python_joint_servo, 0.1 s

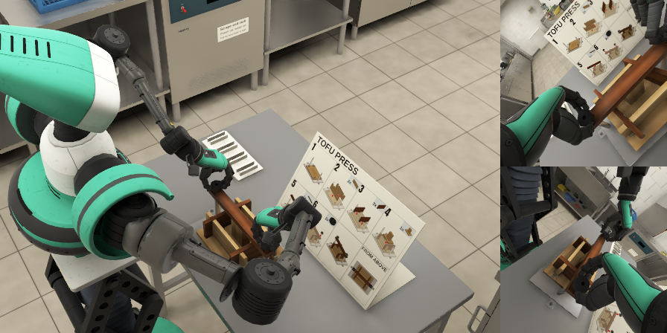R joints 71 65 -94 103 114 -56 -75, 372 -193 154, -1 -1 -100, -15 99 -1, 29, tips 14 26 124, 24 69 125, 6 70 125, -10 40 60, -21 40 55. L joints 85 42 -117 126 28 -65 93, 370 59 154, -1 1 -100, -97 23 1, 29, tips 17 -25 124, 24 -69 125, 6 -69 125, -10 -40 61, -21 -39 55. Torso joints 439. Base. Camera -219 -974 1409, 40 59 -70, 83 -56 1
right.servo_j([1.241, 1.132, -1.649, 1.804, 1.995, -0.977, -1.307])
right.gripper.move(0.029)
right.move_thumb(0.014, 0.026, 0.124)
right.move_index(0.024, 0.069, 0.125)
right.move_middle(0.006, 0.070, 0.125)
right.move_ring(-0.010, 0.040, 0.060)
right.move_little(-0.021, 0.040, 0.055)
left.servo_j([1.490, 0.730, -2.045, 2.204, 0.497, -1.131, 1.615])
left.gripper.move(0.029)
left.move_thumb(0.017, -0.025, 0.124)
left.move_index(0.024, -0.069, 0.125)
left.move_middle(0.006, -0.069, 0.125)
left.move_ring(-0.010, -0.040, 0.061)
left.move_little(-0.021, -0.039, 0.055)
torso.move(0.439)
base.move(0.000, 0.000, 0.000)

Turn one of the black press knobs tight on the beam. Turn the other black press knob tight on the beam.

right.servo_j([1.240, 1.257, -1.690, 1.972, 1.788, -0.705, -0.829])
right.gripper.move(0.014)
right.move_thumb(0.017, 0.045, 0.118)
right.move_index(0.022, 0.058, 0.123)
right.move_middle(0.006, 0.059, 0.122)
right.move_ring(-0.010, 0.040, 0.058)
right.move_little(-0.021, 0.040, 0.053)
left.servo_j([1.618, 0.811, -2.166, 2.178, 0.572, -0.734, 1.223])
left.gripper.move(0.014)
left.move_thumb(0.015, -0.044, 0.119)
left.move_index(0.022, -0.060, 0.123)
left.move_middle(0.005, -0.061, 0.122)
left.move_ring(-0.010, -0.040, 0.059)
left.move_little(-0.020, -0.040, 0.054)
